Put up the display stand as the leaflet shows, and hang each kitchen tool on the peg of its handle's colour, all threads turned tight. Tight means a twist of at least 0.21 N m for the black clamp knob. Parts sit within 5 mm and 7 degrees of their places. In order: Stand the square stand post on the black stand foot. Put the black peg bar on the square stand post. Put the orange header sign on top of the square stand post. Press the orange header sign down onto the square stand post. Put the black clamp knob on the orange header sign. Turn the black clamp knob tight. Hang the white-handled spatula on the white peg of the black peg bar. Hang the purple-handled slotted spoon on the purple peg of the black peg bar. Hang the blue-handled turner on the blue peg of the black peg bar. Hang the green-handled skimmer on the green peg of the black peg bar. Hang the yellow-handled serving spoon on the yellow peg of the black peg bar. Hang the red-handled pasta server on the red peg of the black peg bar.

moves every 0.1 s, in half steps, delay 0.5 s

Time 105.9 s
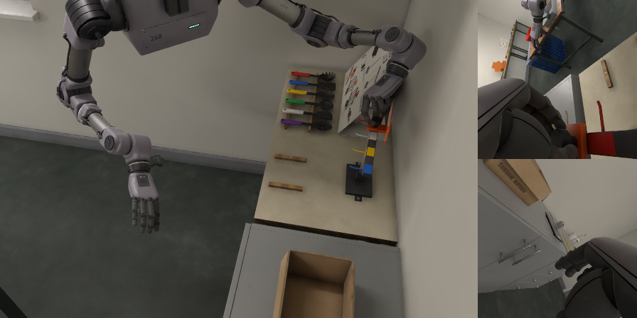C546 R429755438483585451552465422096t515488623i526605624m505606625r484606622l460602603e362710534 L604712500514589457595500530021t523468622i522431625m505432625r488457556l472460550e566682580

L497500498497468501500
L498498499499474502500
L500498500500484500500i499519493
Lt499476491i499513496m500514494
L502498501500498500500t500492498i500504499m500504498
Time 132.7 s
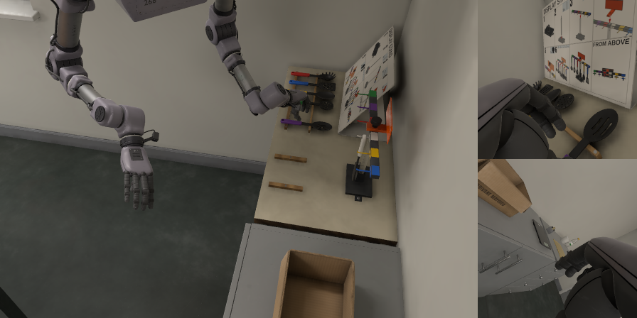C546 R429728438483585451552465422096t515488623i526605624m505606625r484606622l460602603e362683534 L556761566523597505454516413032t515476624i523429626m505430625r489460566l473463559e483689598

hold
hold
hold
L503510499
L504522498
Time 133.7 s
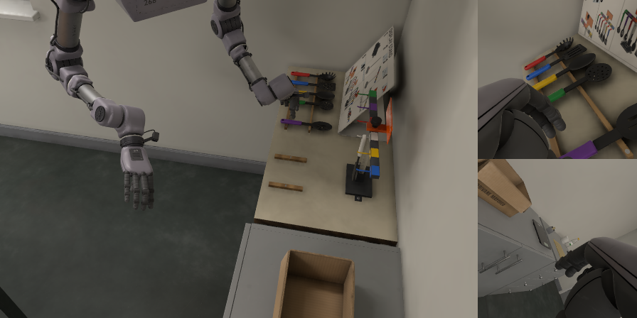C546 R429728438483585451552465422096t515488623i526605624m505606625r484606622l460602603e362683534 L551767573516599496480499402032t515476624i523429626m505430625r489460566l473463559e486688603

L503514499t501487497i499507498m500506498r500500498l500500499
L501506498t500499500i500501500m500502500r500500501l500500501
Lt501493498i500503500m500504499r500500499l500500499
Lt500506501i500497501m500499501r500500501l500500501
Lt500503501i500499501m500500501
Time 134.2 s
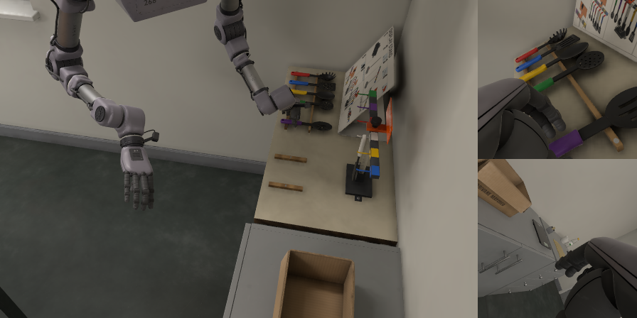C546 R429728438483585451552465422096t515488623i526605624m505606625r484606622l460602603e362683534 L553777572517599496480500402030t515475624i522432625m505430625r489460566l473463559e489690597

Lt499501502i500502501m500503501
Li500504500
Lt500495500i499506500m500505500
Lt500494500i499506500m500505500
Lt500494500i499505500m500505500
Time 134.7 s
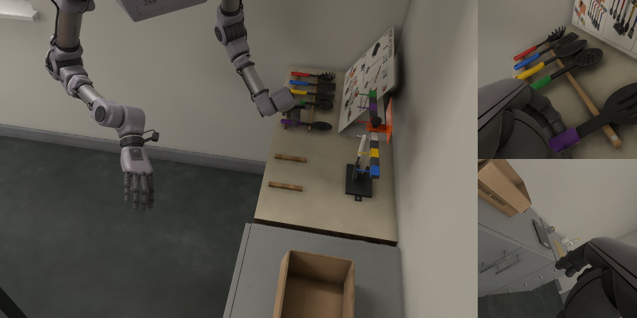C546 R429728438483585451552465422096t515488623i526605624m505606625r484606622l460602603e362683534 L554778572517599496480500402024t515472624i522433625m505433625r489460565l473463560e490690597

Lt500499499i500502499m500501499
Lt502483494i499509496m500507496r500500499l500500498
Lt504469486i499516494m500514493r500500497
Lt506459479i498521491m500519490l500500497
Lr500500497
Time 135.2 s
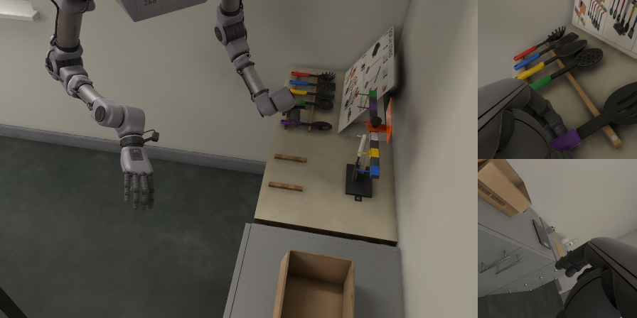C546 R429728438483585451552465422096t515488623i526605624m505606625r484606622l460602603e362683534 L554778572517599496480500402015t515469625i522439626m505439626r489460566l473463560e490690597

Lt506462480i498522491r500500497l500500498
Ll500500498
Lr500500497l500500498
hold
Li498522490r500499497l500499498
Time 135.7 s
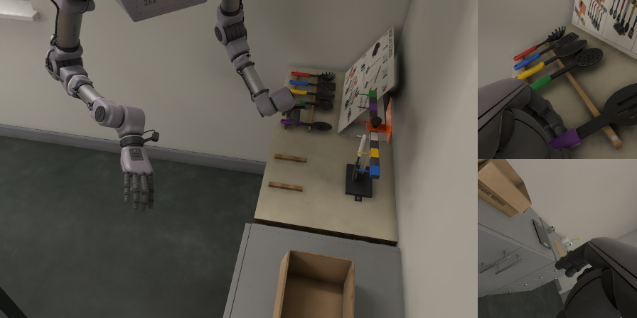C546 R429728438483585451552465422096t515488623i526605624m505606625r484606622l460602603e362683534 L554778572517599496480500402012t514466624i522440625m505440625r489460563l473463557e490690597

L500494500
L500486500
L503474499502502501500r500499499l500499498
L504464498506506499500
L508460491510516495500
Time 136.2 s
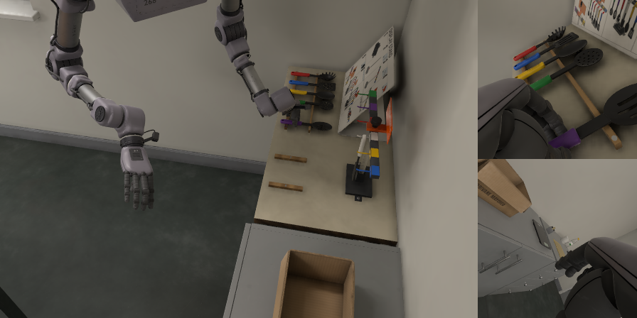C546 R429728438483585451552465422096t515488623i526605624m505606625r484606622l460602603e362683534 L554778572517599496480500402012t514466624i522439626m505440625r489460558l473462554e490690597

L512462484516528494500r500499499l500499499
L521466478523538491500
L526472474528546489500
L524476470531548489500
L523476472534550488500
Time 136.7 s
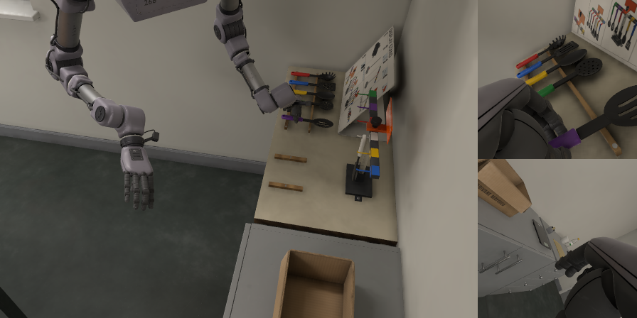C546 R429728438483585451552465422096t515488623i526605624m505606625r484606622l460602603e362683534 L555770571518598499475504403012t514466624i522440625m505440625r488458557l472461552e488689599

L522476474534548488500
L523476472534550488500
L524478470534548488500
L523478472535546489500
L521478471536548488500
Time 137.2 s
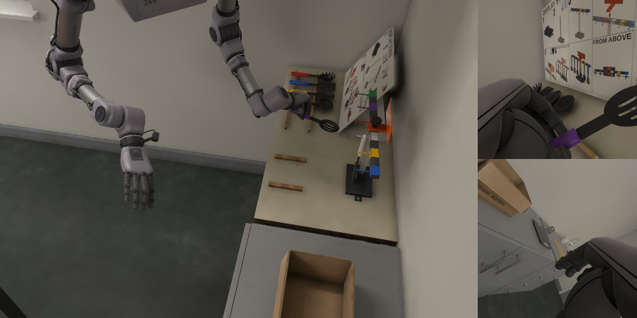C546 R429728438483585451552465422096t515488623i526605624m505606625r484606622l460602603e362683534 L561762565530594516439531427012t514466624i522440625m505440625r488457556l472460551e484690595

L520478472536548488500
L519480474536546488500
L522480474536544488500
L523480472536544488500
L521482471537546486500
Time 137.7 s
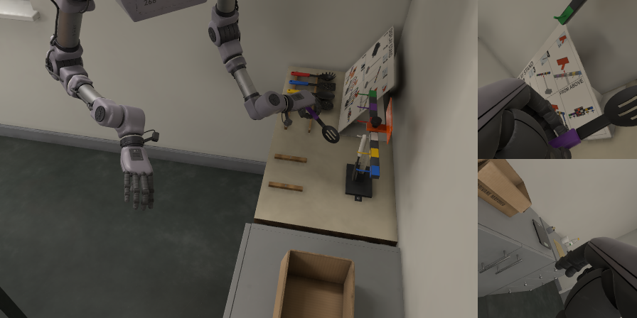C546 R429728438483585451552465422096t515488623i526605624m505606625r484606622l460602603e362683534 L568755557549582529421556476012t514466624i522440625m505440625r488457556l472460551e485690596

L520482472537546486500
L521482475537544486500
L522482474539544484500
L521482471539544484500
L520482472537542483500
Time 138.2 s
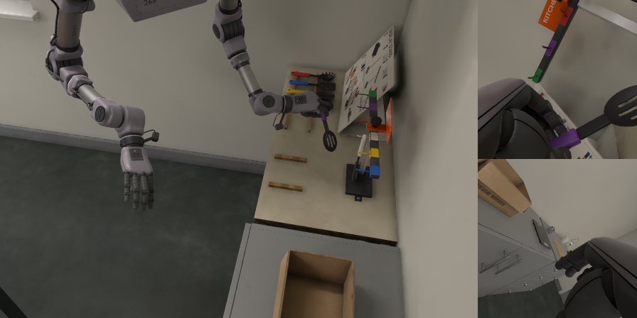C546 R429728438483585451552465422096t515488623i526605624m505606625r484606622l460602603e362683534 L575749549571564530430564532012t514466624i522440625m505440625r488457556l472460551e489688601

L522482474539544484500
L521482475539542484500
L522482474540542483500
L522482474539542480500
L522482474538540482500
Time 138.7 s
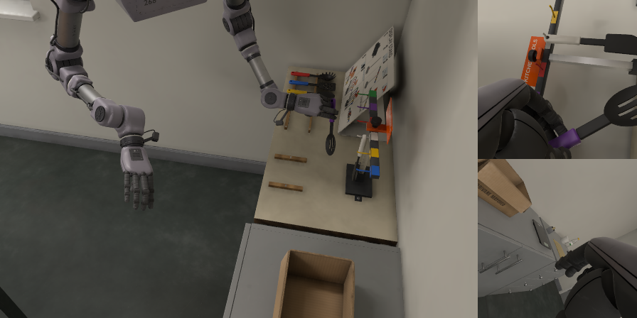C546 R429728438483585451552465422096t515488623i526605624m505606625r484606622l460602603e362683534 L581743541589542516462550577012t514466624i522440625m505440625r488457556l472460551e499685609

L520484477537536483500
L517486480531530484500
L511490486522520488500
L508494491513512494500
L503498495507506497500
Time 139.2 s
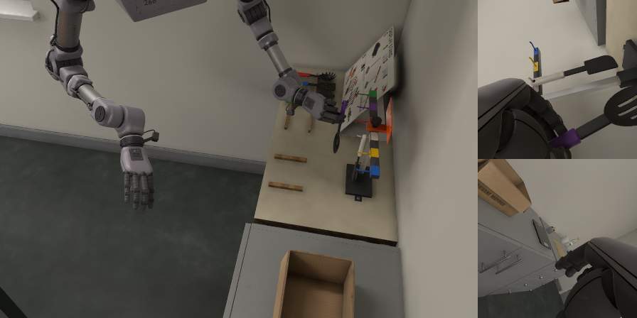C546 R429728438483585451552465422096t515488623i526605624m505606625r484606622l460602603e362683534 L587738533597524492503519598012t514466624i522440625m505440625r488457556l472460551e513679617

hold
hold
Lt507462480
hold
L502498501499500502500
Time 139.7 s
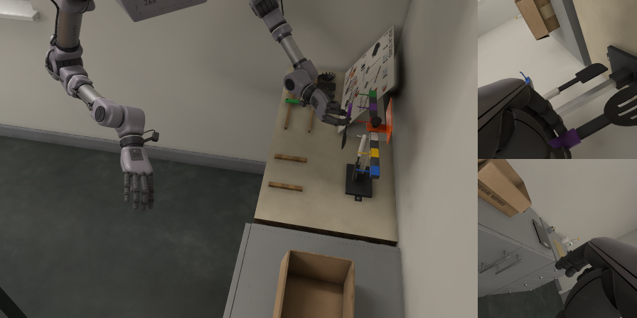C546 R429728438483585451552465422096t515488623i526605624m505606625r484606622l460602603e362683534 L590735529596517480521498598012t514466624i522440625m505440625r488457556l472460551e521675619

L504498500
L508498498498500503500
L513498499
L515498498501500503500
L518498497
L519500496
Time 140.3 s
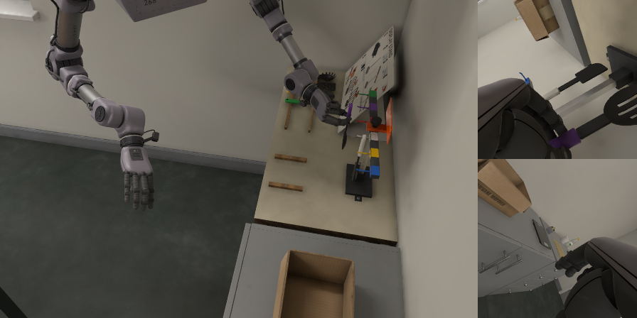C546 R429728438483585451552465422096t515488623i526605624m505606625r484606622l460602603e362683534 L590735529596518479521499598012t515466624i522440625m505440625r488457556l472460551e521675619

L519502496
L519502496
L521502497
L519502496
L514502497
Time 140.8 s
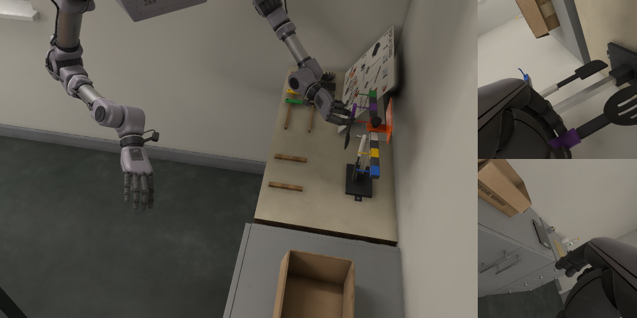C546 R429728438483585451552465422096t515488623i526605624m505606625r484606622l460602603e362683534 L594735528596520479521500598012t515466624i522440625m505440625r488457556l472460551e524674618

L508500498
hold
hold
hold
hold
